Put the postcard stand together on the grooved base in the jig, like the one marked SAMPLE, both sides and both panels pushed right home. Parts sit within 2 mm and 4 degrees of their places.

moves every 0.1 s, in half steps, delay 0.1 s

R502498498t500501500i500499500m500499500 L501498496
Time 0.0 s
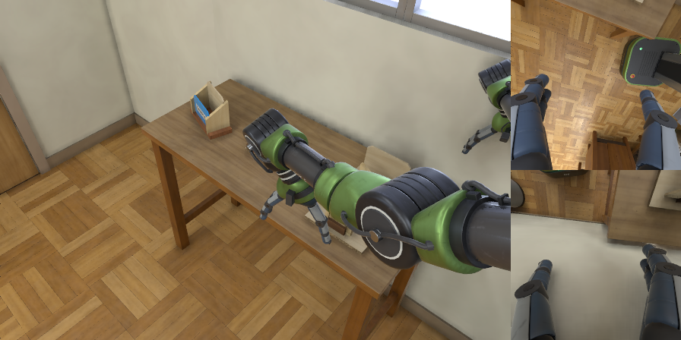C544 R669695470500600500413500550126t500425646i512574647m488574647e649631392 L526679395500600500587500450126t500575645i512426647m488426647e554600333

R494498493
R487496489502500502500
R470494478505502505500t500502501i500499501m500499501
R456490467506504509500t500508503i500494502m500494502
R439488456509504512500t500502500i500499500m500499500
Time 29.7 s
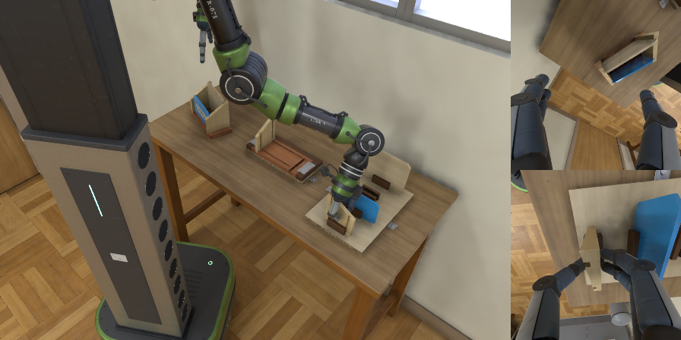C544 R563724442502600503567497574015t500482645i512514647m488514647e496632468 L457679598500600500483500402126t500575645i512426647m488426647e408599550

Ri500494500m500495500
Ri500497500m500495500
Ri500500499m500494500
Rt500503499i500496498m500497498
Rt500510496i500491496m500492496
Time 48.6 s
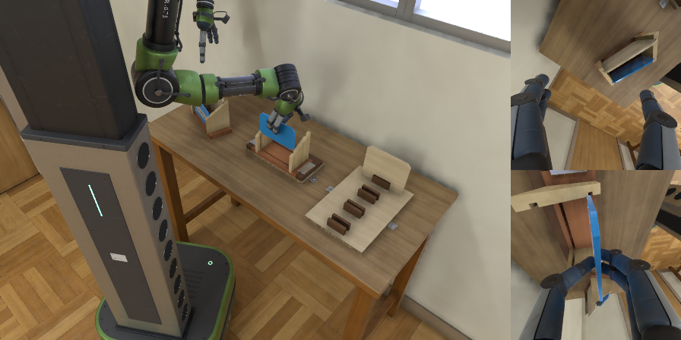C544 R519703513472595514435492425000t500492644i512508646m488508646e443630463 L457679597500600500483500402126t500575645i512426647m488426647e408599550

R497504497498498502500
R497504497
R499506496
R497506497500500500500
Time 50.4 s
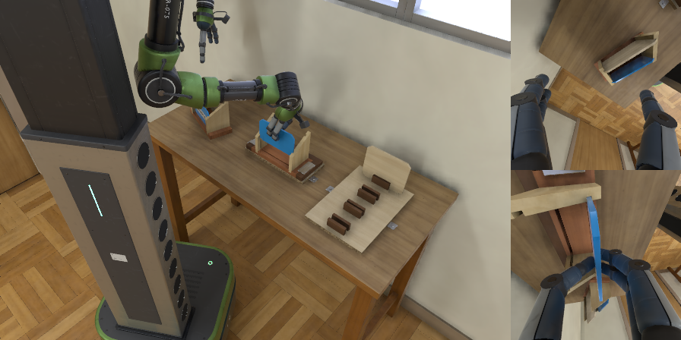C544 R518710512471595513435491424000t500492644i512508646m488508646e445631464 L457679597500600500483500402126t500575645i512426647m488426647e408599550

R500556498
R500546498
R498532498
R498518498
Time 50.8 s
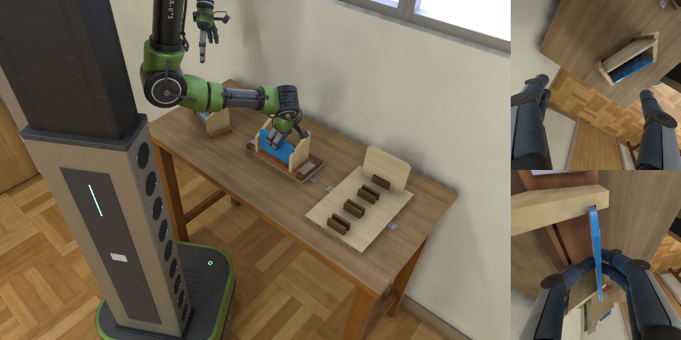C544 R518720512471595513435491424000t500492644i512508646m488508646e448632465 L457679598500600500483500402126t500575645i512426647m488426647e408599550

R498508498
R498504498
hold
hold
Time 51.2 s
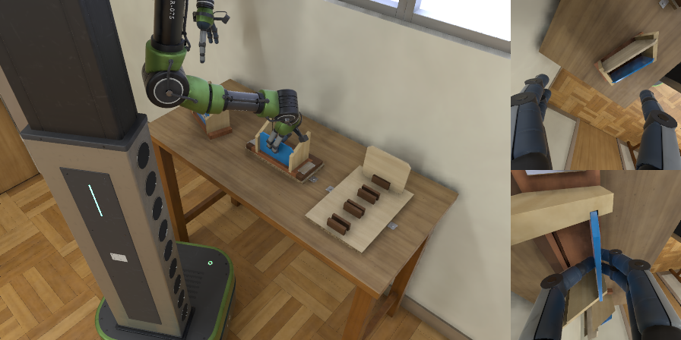C544 R518723512471595513435491424000t500493644i512508646m488508646e449632465 L457679597500600500483500402126t500575645i512426647m488426647e408599550

hold
Rt500510496i500490496m500490496
Rt500499500i500499500m500499500
Rt500498500i500501500m500501500
Rt500497500i500503500m500503500
Rt500497500i500504500m500504500
Rt500495500i500505500m500505500
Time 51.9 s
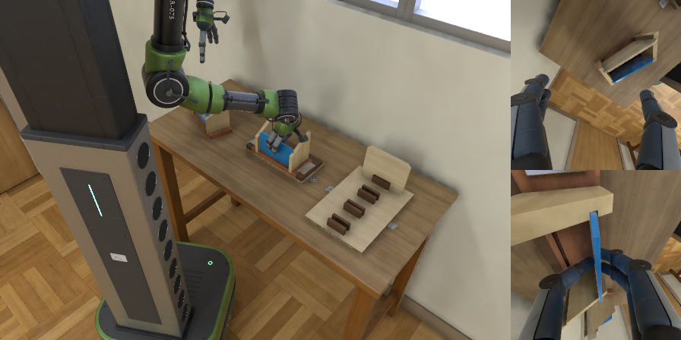C544 R518723512472595513435491424004t500490645i512510647m488510646e449632465 L457679597500600500483500402126t500575645i512426647m488426647e408599550

Rm500503500
Rm500502500
hold
Rt500499501
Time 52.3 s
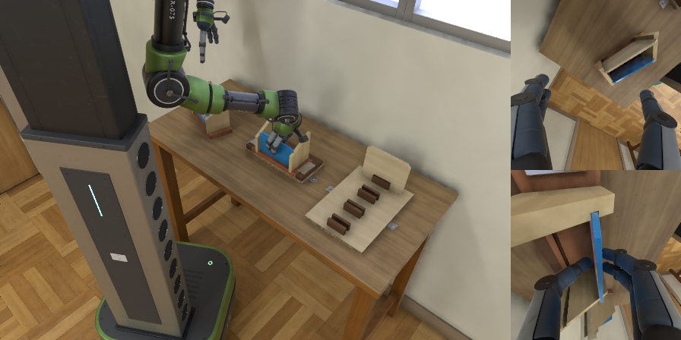C544 R518723512472595513435491424013t500485645i512515647m488515646e449632465 L457679597500600500483500402126t500575645i512426647m488426647e408599550

R498494498t500498501i500501500m500501500
R498484498
R498464498t500497500i500503500m500503500
R500440498i500502500
R500418498t500496500i500504500m500505500
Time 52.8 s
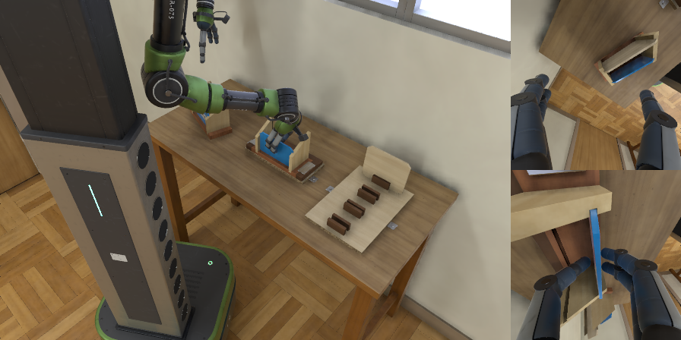C544 R518721512472595513435491424016t500483646i512516647m488516647e448632465 L457679598500600500483500402126t500575645i512426647m488426647e408599550

R500402498
R515404493500500498500t500496500i500504500m500504500
R545416482
R579442470499500496500m500502500
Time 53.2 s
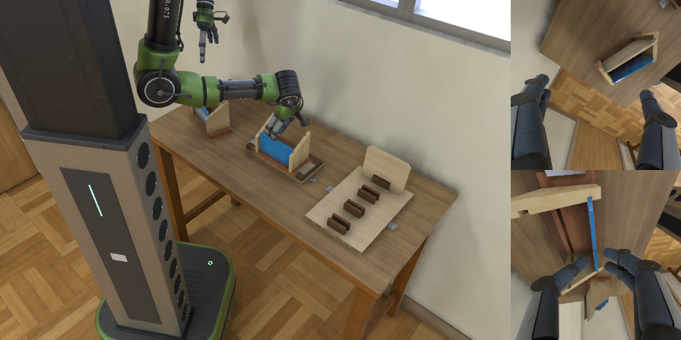C544 R519706512472595513435491424024t500479646i512520647m488520647e444631463 L457679597500600500483500402126t500575645i512426647m488426647e408599550

R607468464499500494500t500499500
R622488458498500492500t500499500i500501500m500501500
R627496455498500492500i500501500
R627498453498500492500t500499500m500501500
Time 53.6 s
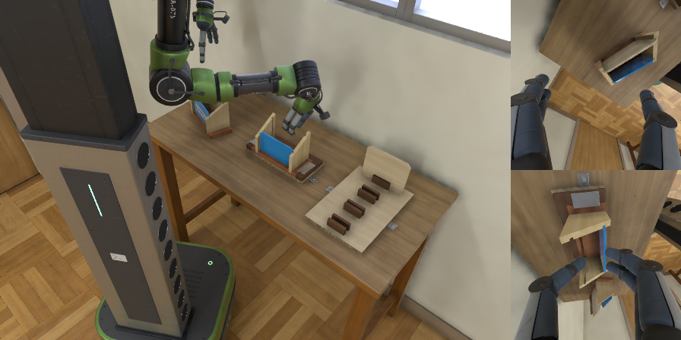C544 R535699507475596513435493425028t500477646i512522647m488522647e453633469 L457679598500600500483500402126t500575645i512426647m488426647e408599550

R625496454496502491500i500501500
R625496456496502491500t500499500i500501500m500501500
R625496456496502491500
R627498455498500490500t500499500i500501500m500501500
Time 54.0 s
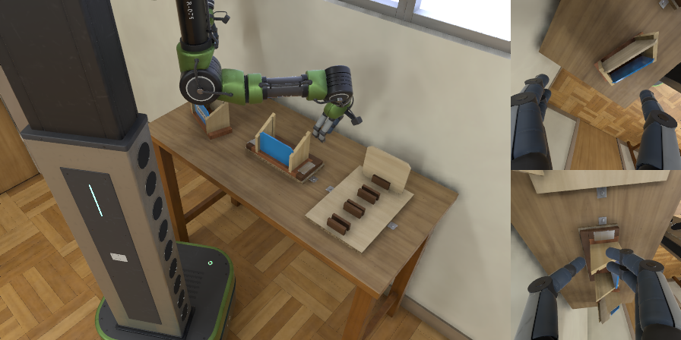C544 R558699499480597511434495425030t500476646i512523647m488523647e471635473 L457679597500600500483500402126t500575645i512426647m488426647e408599550

R627498455498500490500
R627498455498500490500i500501500m500501500
R625496456498500490500
R623496456498500490500t500499500i500501500m500501500
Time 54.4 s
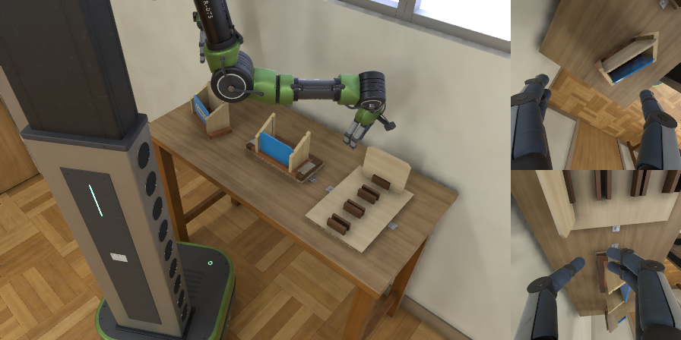C544 R580699492484598510434497425031t500475646i512523647m488524647e491633473 L457679598500600500483500402126t500575645i512426647m488426647e408599550

R618496457498500490500
R600502463498502492500
R573512471499502494500
R543518482
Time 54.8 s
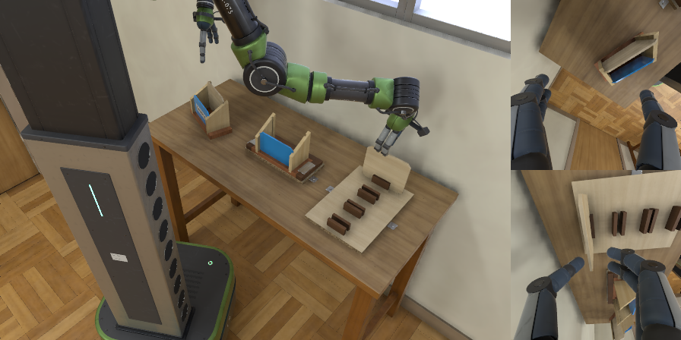C544 R601699484489599509434499425033t500474646i512524647m488525647e510626470 L457679598500600500483500402126t500575645i512426647m488426647e408599550

R519516492
R503510497
R498504498
hold
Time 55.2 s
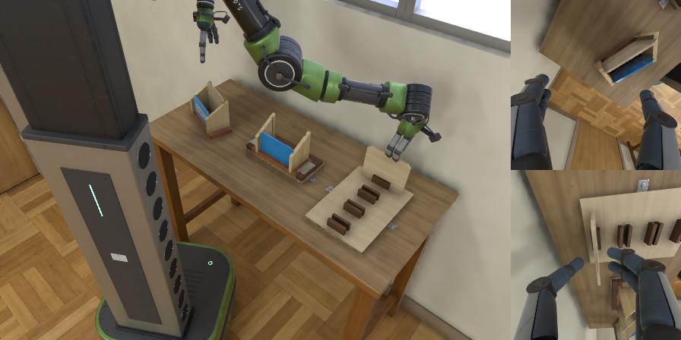C544 R607702482490599509433500426033t500474646i512524647m488525647e517623470 L457679598500600500483500402126t500575645i512426647m488426647e408600550

hold
R498508498t500502500i500499500m500499500
R496520501498500500500t500504500i500496500m500496500
R494534501t500506498i500495499m500495499
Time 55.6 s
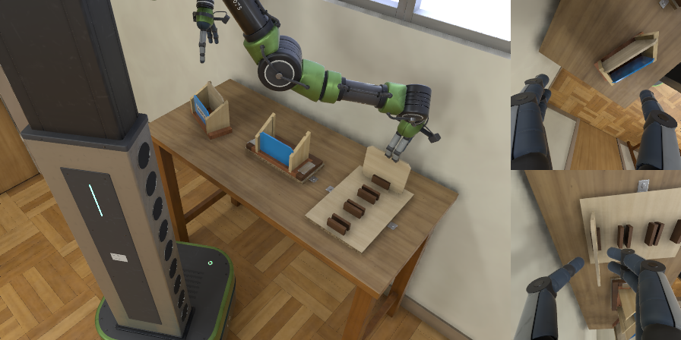C544 R607703482490599509433500426033t500474646i512524647m488525647e517623470 L457679598500600500483500402126t500575645i512426647m488426647e408599550

R495540503498498500500t500504500i500496500m500497500
R493546504498498500500t500504499i500497499m500497499
R493546504496500501500t500509497i500493498m500493498
R492546502t500504500i500495500m500496500
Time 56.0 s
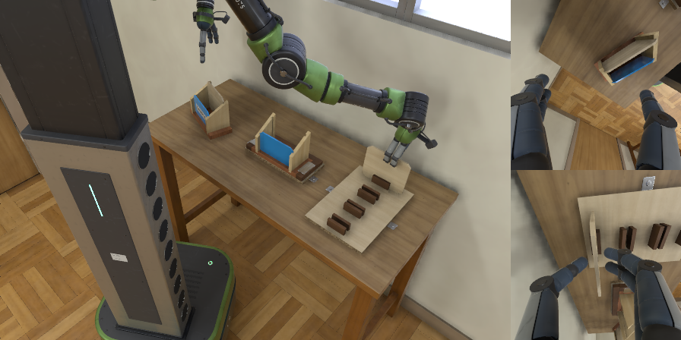C544 R606709483490599508434499425023t500480645i512520647m488520646e520621470 L457679598500600500483500402126t500575645i512426647m488426647e408599550

R495538503498500500500t500502501m500497501
R494528501t500497502i500501501m500501501
R496516501t500504499i500496499m500496499
Rt500501500i500499500m500498500
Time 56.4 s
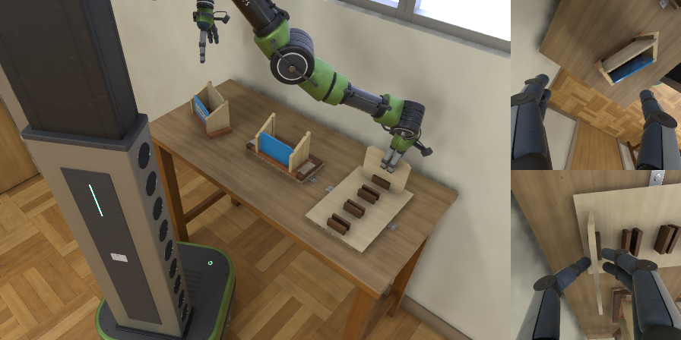C544 R606717484489599506434497425015t500484645i512515646m488517646e524618470 L457679598500600500483500402126t500575645i512426647m488426647e408600550

R498502498500500500500t500504499i500496499m500497499
R498498498t500508497i500494498m500494498
Rt500502501i500497501m500497501
Rt500502501i500498501m500498501
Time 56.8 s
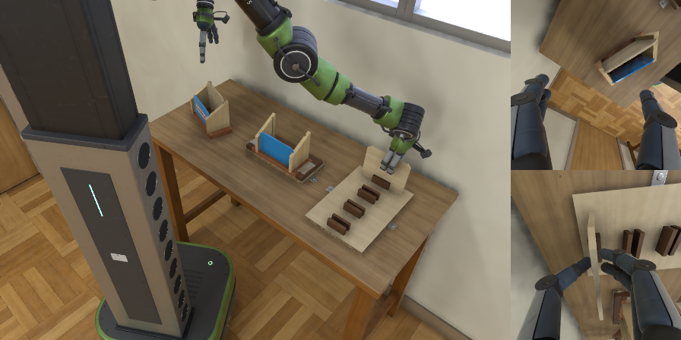C544 R605718484489599506434497425008t500488644i512512645m488513645e526618470 L457679598500600500483500402126t500575645i512426647m488426647e408600550

Rt500495502i500503501m500498501
Rm500496500
Rm500496500
Rm500496500
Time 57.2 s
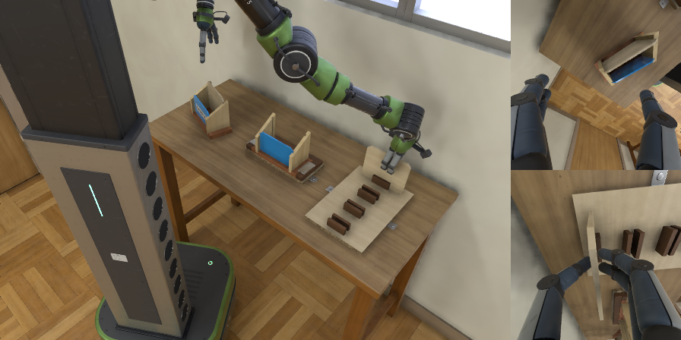C544 R605718484489599506434497425008t500487645i512512646m488510646e526618470 L457679598500600500483500402126t500575645i512426647m488426647e408600550

Rm500496500
Rt500505498i500497499m500497499
Rt500514494i500490496m500491495
Rt500521489i500483493m500485492
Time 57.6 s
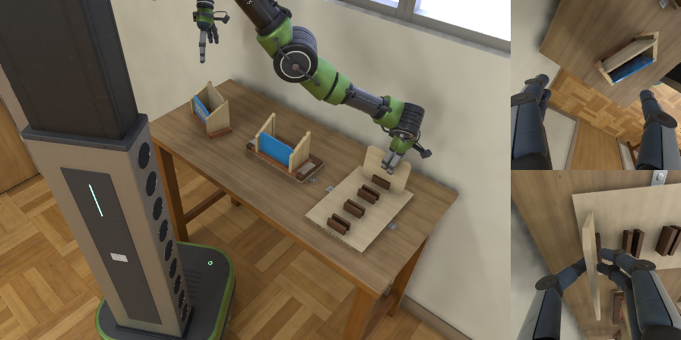C544 R605718484489599506434497425006t500487645i512512646m488507647e526618470 L457679598500600500483500402126t500575645i512426647m488426647e408600550

Rt500520489i500484493m500483491
R498488498m500481490
R498480498t500518491
R498464498
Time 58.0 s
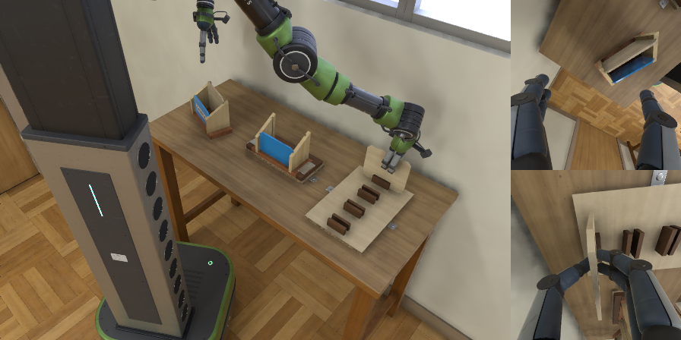C544 R605718484488599506434497425000t500490643i512507644m488507646e525618470 L457679598500600500483500402126t500575645i512426647m488426647e408599550

R496454501
R498450498
R498454498
R498466498
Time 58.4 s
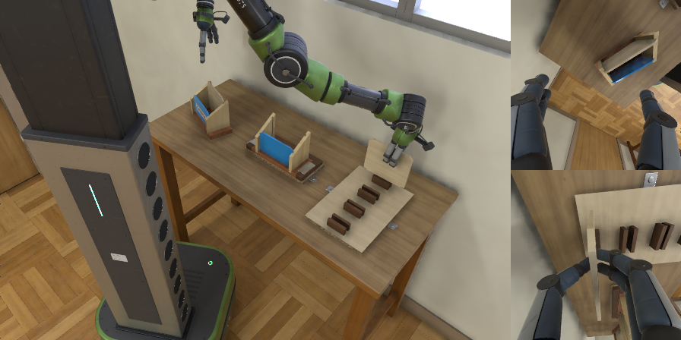C544 R605711484489599506434497425000t500490643i512508644m488506646e520621471 L457679598500600500483500402126t500575645i512426647m488426647e408600550

R496480499
R498490498
hold
hold
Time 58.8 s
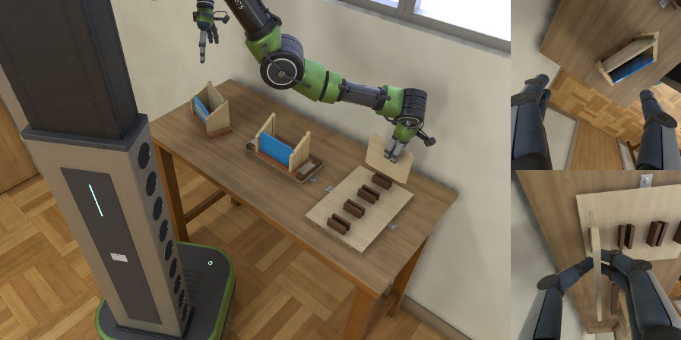C544 R605708484489599506434497425000t500490643i512508644m488506646e518622471 L457679598500600500483500402126t500575645i512426647m488426647e408599550

hold
R490492502
R479486507
R460474515498498500500
R443462521498498502500
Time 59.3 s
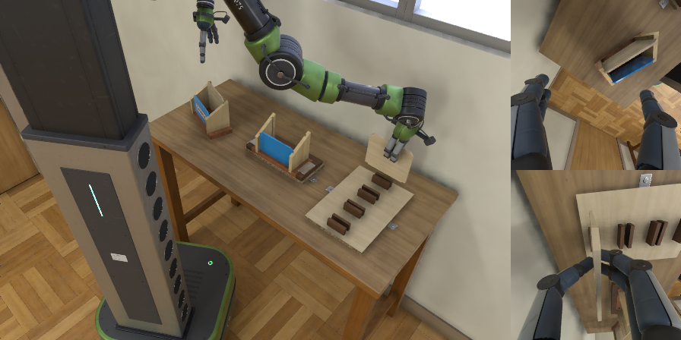C544 R604707484489599506434497425000t500490643i512508644m488506646e517623471 L457679598500600500483500402126t500575645i512426647m488426647e408600550

R423448530
R407440535498498502500
R399434541498496502500
R395432542499496504500
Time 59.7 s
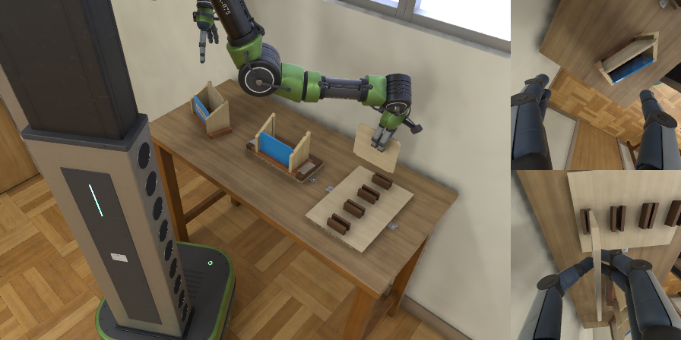C544 R593699489488599505435496425000t500490643i512508644m488506646e502630473 L457680598500600500483500402126t500575645i512426647m488426647e408600550

R393436544499496504500
R390442547t500517492i500486493
R389454552499498504500
R385466554
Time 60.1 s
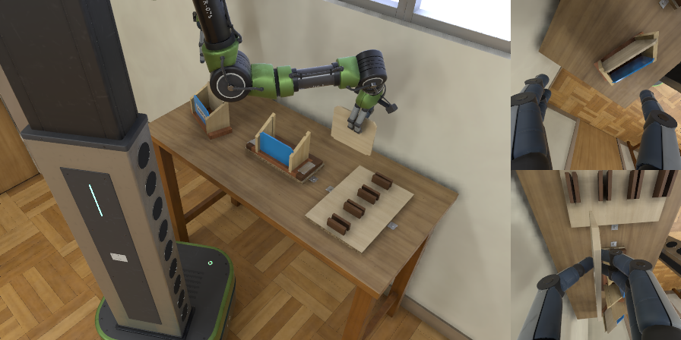C544 R575688497487599503436494423000t500490643i512508644m488506646e485634474 L457679598500600500483500402126t500575645i512426647m488426647e408599550

R384480557498498502500
R383492561
R383498563
R385502563
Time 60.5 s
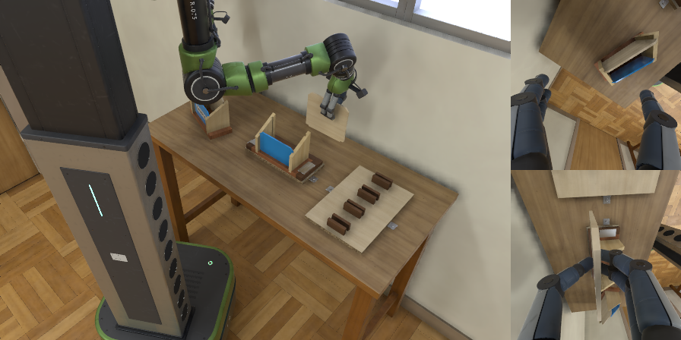C544 R556684507486599502437493423000t500490643i512508644m488506646e468635472 L457679598500600500483500402126t500575645i512426647m488426647e408599550

R392504559
R403506552
R427510539
R450516525
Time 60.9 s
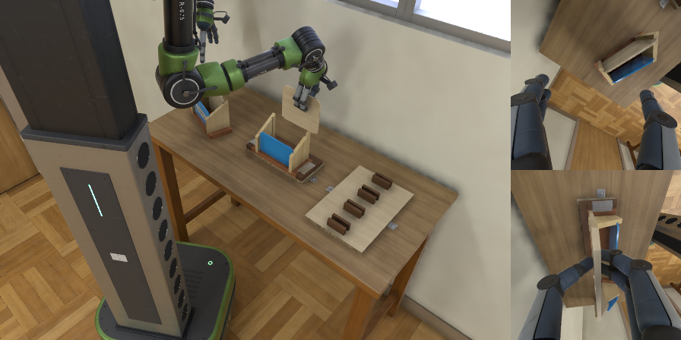C544 R537685517485599502437492423000t500490643i512508644m488506646e456634466 L457679598500600500483500402126t500575645i512426647m488426647e408599550

R474516512
R488514503
hold
R498502498
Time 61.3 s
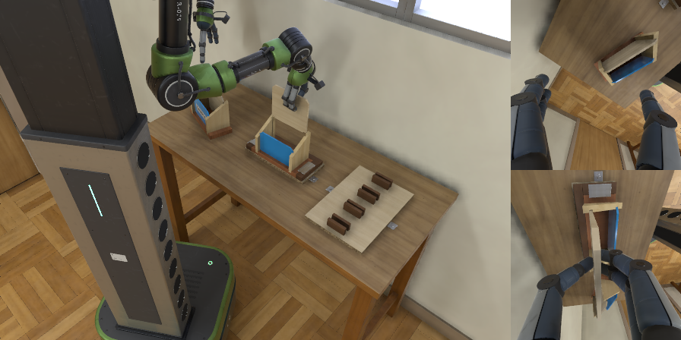C544 R531688521485599502437492423000t500490643i512508644m488506646e453633463 L457679597500600500483500402126t500575645i512426647m488426647e408599550

R498500498502500500500
hold
hold
hold
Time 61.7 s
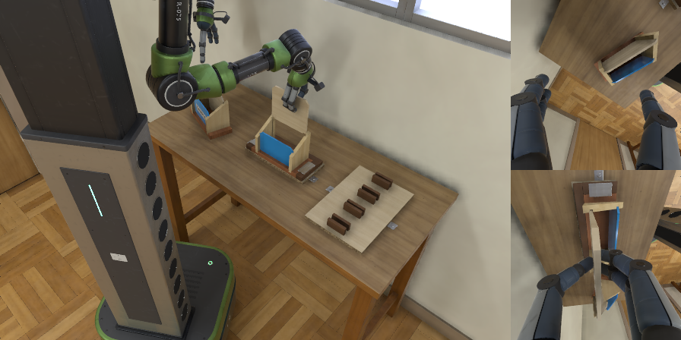C544 R531688521485599503437493423000t500490643i512508644m488506646e453633462 L457679598500600500483500402126t500575645i512426647m488426647e408599550

R498500498
R498502498
R498504498
R498506498t500516492i500485492
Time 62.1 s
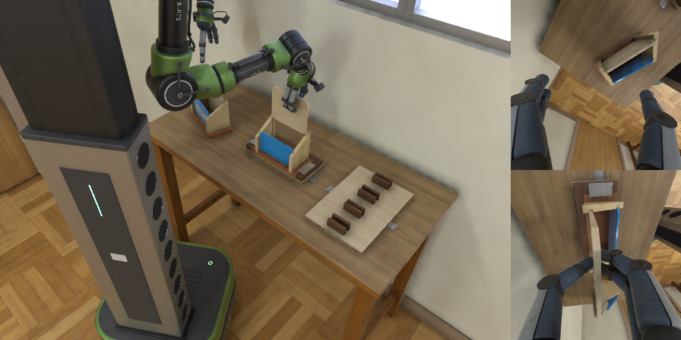C544 R531689521485599503437493423000t500490643i512508644m488506646e453633462 L457679598500600500483500402126t500575645i512426647m488426647e408599550

R498506498
R497508497
R495510497
R495510497
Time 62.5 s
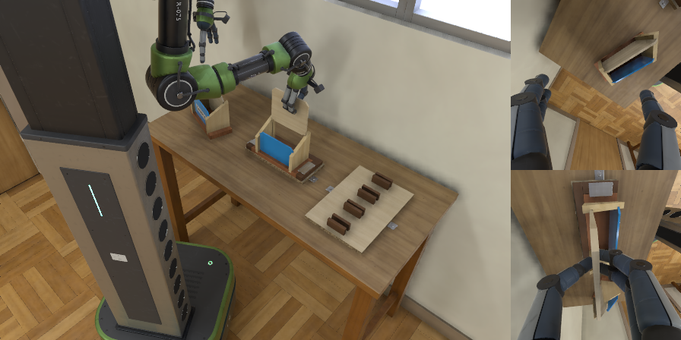C544 R531690521485599503437493423000t500490643i512507644m488506646e453633462 L457679598500600500483500402126t500575645i512426647m488426647e408599550

hold
R498502498
hold
hold
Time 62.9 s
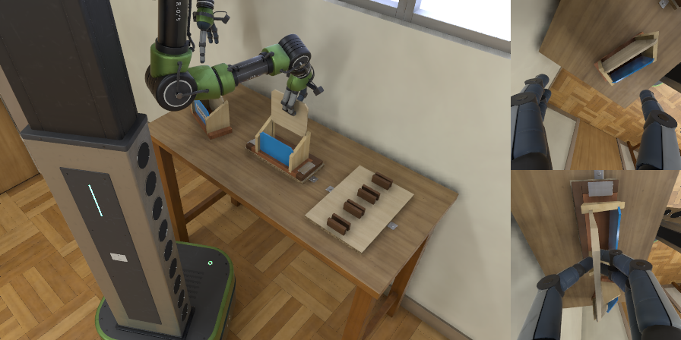C544 R531692521485599503437493423000t500490643i512507644m488506646e453633462 L457679598500600500483500402126t500575645i512426647m488426647e408599550

hold
R498508498
R498520498
R497538497
R497554497
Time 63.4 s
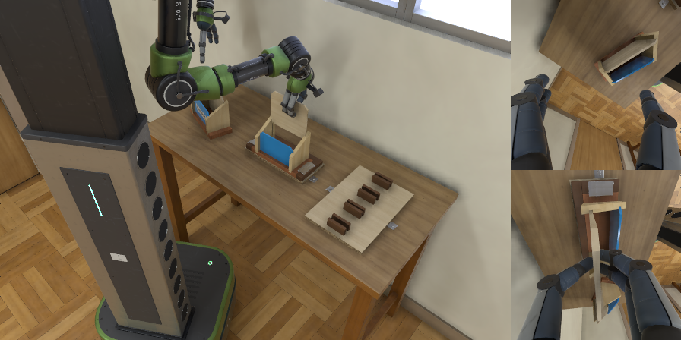C544 R531694521485599503437493423000t500490643i512507644m488506646e453633462 L457679598500600500483500402126t500575645i512426647m488426647e408599550

R499566496
R500572498
R498570498502500500500
R498566498
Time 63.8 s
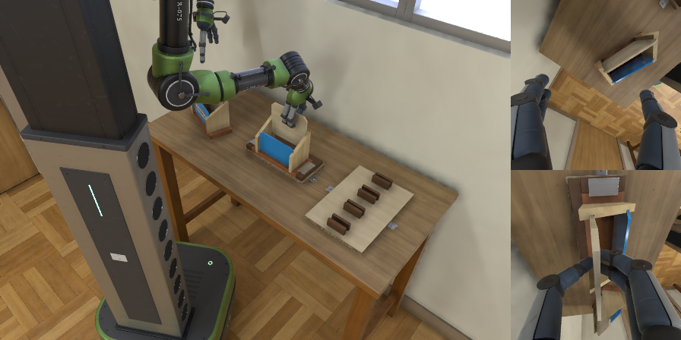C544 R531705521485599503437493423000t500490643i512507644m488506646e454633463 L457679598500600500483500402126t500575645i512426647m488426647e408599550

R497552497
R498538498
R498522498
R498510498
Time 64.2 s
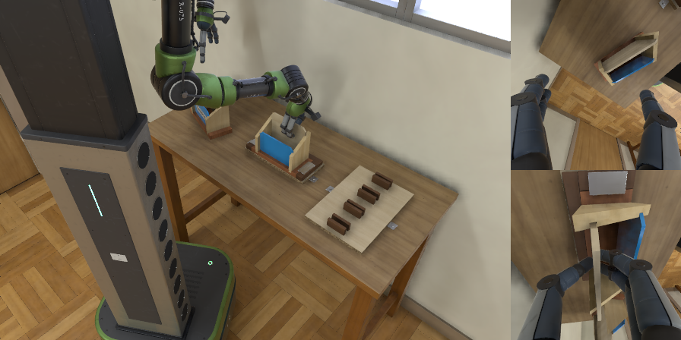C544 R531715521485599504437493423000t500490643i512507644m488506646e455633464 L457679598500600500483500402126t500575645i512426647m488426647e408599550

R498504498
hold
R498502498
Rt500516493i500485492
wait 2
Rt500508497i500492496m500491496
Rt500500499i500500501m500499500
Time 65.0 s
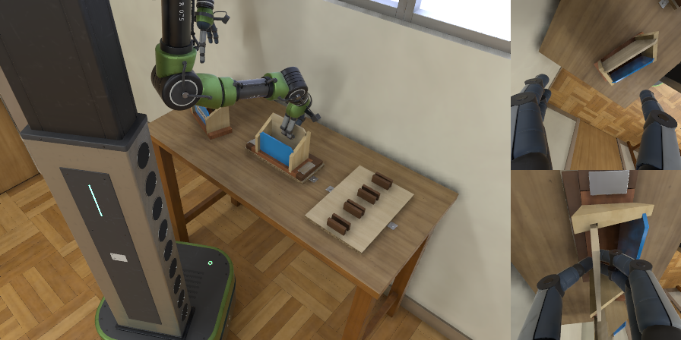C544 R531715521485599504437494423000t500490644i512508644m488506646e456633464 L457679597500600500483500402126t500575645i512426647m488426647e408599550

Rt500499500i500501500m500501500
Rt500498500i500502500m500502500
hold
Rt500499500
R498494498t500499500i500502500m500502500
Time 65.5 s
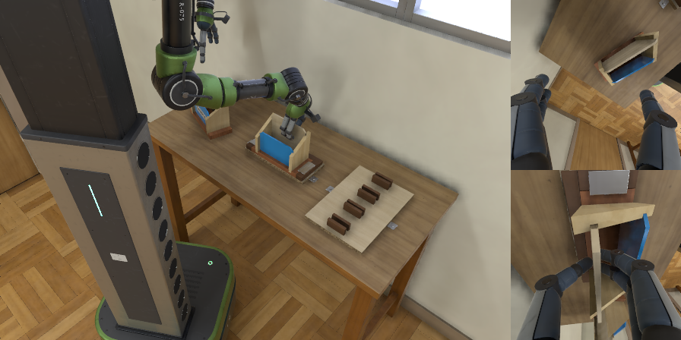C544 R531716521485599504437493423005t500487644i512510644m488509646e456634464 L457679598500600500483500402126t500575645i512426647m488426647e408599550

R498484498i500501500m500501500
R498468498t500496501i500504501m500508500
R498446498t500496501i500506501m500508500
R498428498500498500500t500493502i500509502m500510501
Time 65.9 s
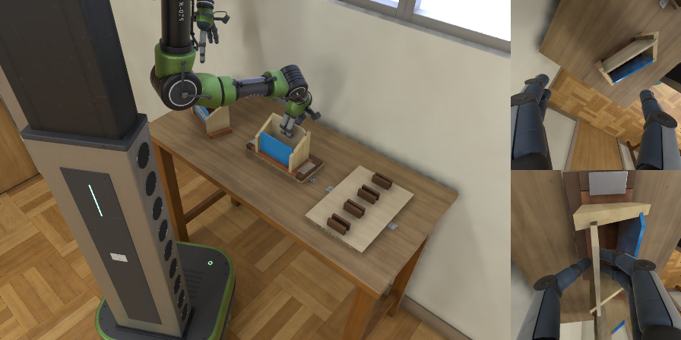C544 R531713521485599504437493423010t500485644i512512645m488512646e455633464 L457679597500600500483500402126t500575645i512426647m488426647e408599550

R498412498
R498404498500496500500t500493500i500508501m500507500
R497396497500494500500t500495500
R500394498500492500500t500494500i500506500m500505500
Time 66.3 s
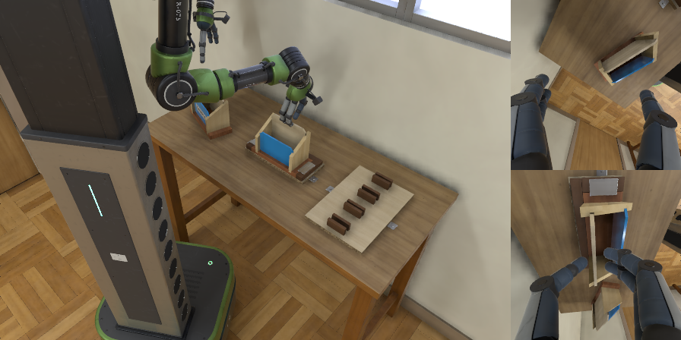C544 R531698521486599504438494422026t500478645i512521646m488521646e453633463 L457679598500600500483500402126t500575645i512426647m488426647e408599550

R498392498502490502500m500504500
R498404498502490502500t500496500i500504500m500504500
R498420498
R500444498500494500500
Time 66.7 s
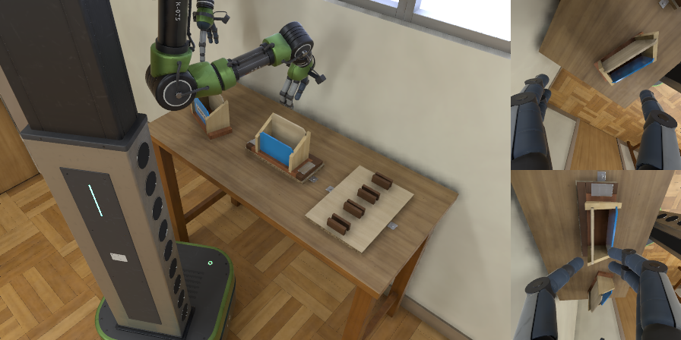C544 R531681521485599504443495418036t500473645i512526646m488526646e453633463 L457679598500600500483500402126t500575645i512426647m488426647e408599550

R498464498
R498482498
hold
hold
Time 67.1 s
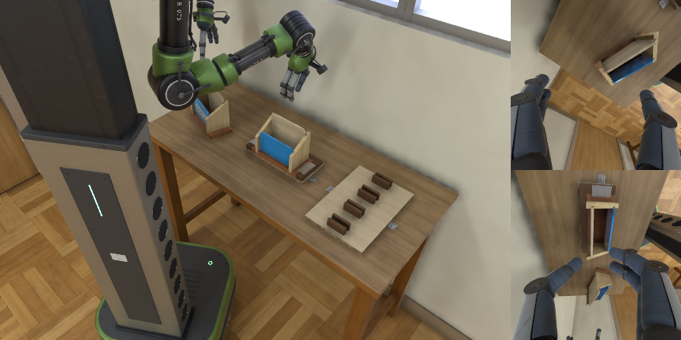C544 R531675521485599503444495417038t500472645i512527646m488527646e454633464 L457679598500600500483500402126t500575645i512426647m488426647e408599550

hold
hold
hold
hold
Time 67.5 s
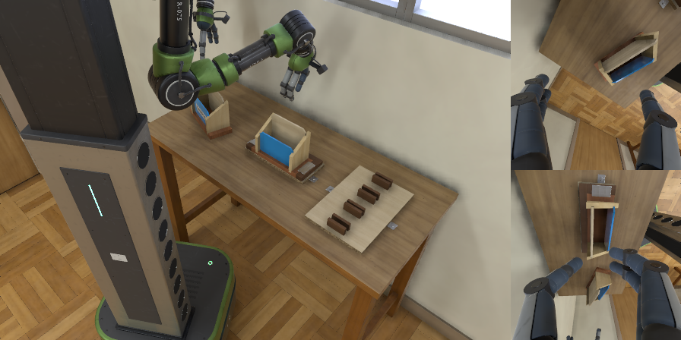C544 R531675521485599503444494417038t500472645i512527646m488527646e454633464 L457679598500600500483500402126t500575645i512426647m488426647e408599550

hold
hold
hold
hold
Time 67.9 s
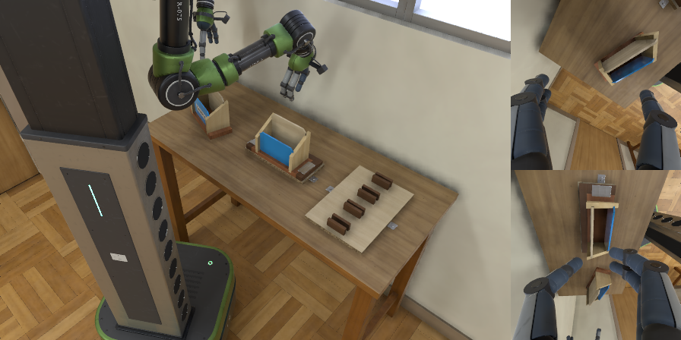C544 R531675521485599503444494417038t500472645i512527646m488527646e454633464 L457679598500600500483500402126t500575645i512426647m488426647e408599550

done
